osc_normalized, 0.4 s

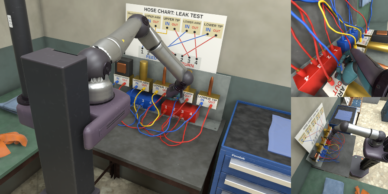R 677 -110 121, 67 -19 -72, -6 95 -31, 4, tips 18 32 107, 19 57 109, 7 45 63, -10 43 56, -23 42 51. Base. Camera -553 -469 802, 80 36 -47, 44 -90 5

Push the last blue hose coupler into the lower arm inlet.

[0.040, -0.001, 0.009, 0.008, -0.006, 0.110, 1.00, 0.000, 0.000, 0.000, 0.000, 0.000, 0.000, 0.000, 0.000, 0.000, 0.000, 0.000, 0.000, 0.000, 0.000, 0.000, -0.002, 0.000, 0.000]
